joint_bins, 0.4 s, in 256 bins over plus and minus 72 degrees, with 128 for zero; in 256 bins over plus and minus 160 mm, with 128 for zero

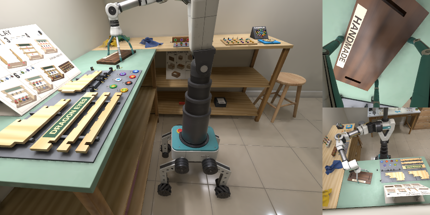R joints 100 69 -108 90 -88 77 36, 525 -398 828, 0 0 -100, -97 25 0, 175, tips 0 -108 192, 89 53 193, -89 53 193. Torso joints 305. Base. Camera 143 709 1143, 8 -81 -58, -100 -6 -5

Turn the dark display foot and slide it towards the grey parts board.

128 129 129 130 127 128 112 255 128 130 129 129 126 128 127 127 128 128 128 128 128
